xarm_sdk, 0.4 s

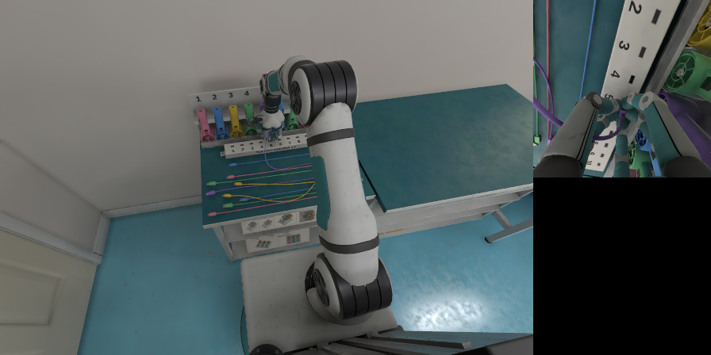R 687 39 58, 0 1 -100, 82 -57 0, 7, tips 0 -11 143, 12 -6 144, 6 8 143, -8 11 144, -9 -4 142. Base. Head -10 56. Camera 12 174 757, 55 -10 -83, -17 -99 0
arm.set_servo_cartesian([687.1, 39.3, 58.2, -179.8, -0.3, 55.0])
arm.set_gripper_position(39)
arm.move_thumb(0.0, -10.9, 142.9)
arm.move_index(11.7, -5.9, 143.7)
arm.move_middle(6.3, 8.4, 143.0)
arm.move_ring(-8.2, 10.6, 144.3)
arm.move_little(-8.8, -3.8, 142.5)
base.move(0.0, 0.0, 0.0)
head.move(-9.8, 55.8)

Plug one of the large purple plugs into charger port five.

arm.set_servo_cartesian([687.0, 39.4, 49.2, -179.6, -0.1, 55.0])
arm.set_gripper_position(0)
arm.move_thumb(0.0, 2.4, 134.3)
arm.move_index(-10.9, 3.2, 126.9)
arm.move_middle(-6.6, -9.5, 127.3)
arm.move_ring(6.7, -9.5, 127.0)
arm.move_little(10.9, 3.8, 127.6)
base.move(0.0, 0.2, 0.0)
